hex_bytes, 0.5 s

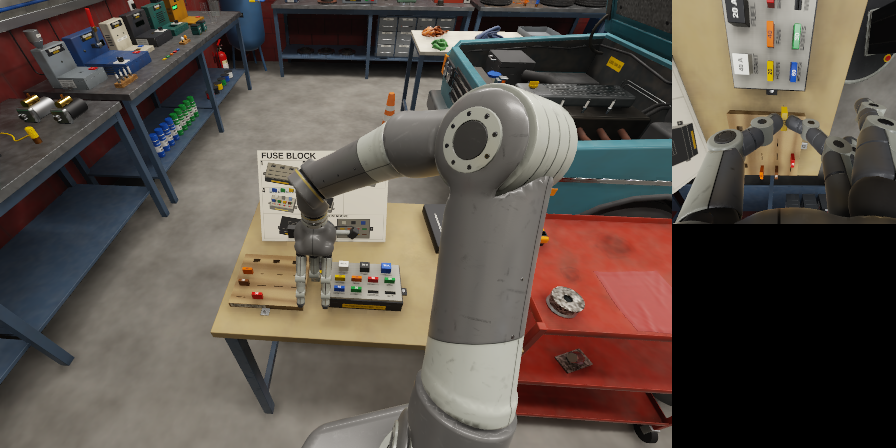R -50 668 514, 0 100 -2, -6 -2 -100, 2, tips 0 -13 175, 30 100 175, 0 12 177, -30 100 175. Camera 791, 0 70 72, 100 0 0

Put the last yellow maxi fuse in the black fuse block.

DC98708127BF80A7F9FFF800800800800800800800800800800800800
